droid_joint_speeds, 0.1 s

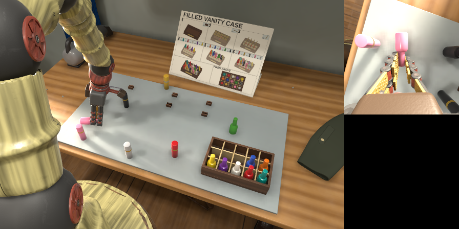R joints -31 24 60 66 29 32 -111, 484 356 44, -12 23 -97, 89 46 0, 15. Torso joints 315. Base. Camera -22 -247 820, 61 32 -72, 45 -89 -1

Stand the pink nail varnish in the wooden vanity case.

[-0.01, -0.23, -0.07, 0.16, -0.10, 0.12, 0.13, 1.00, 0.000, 0.000, 0.000, 0.00]
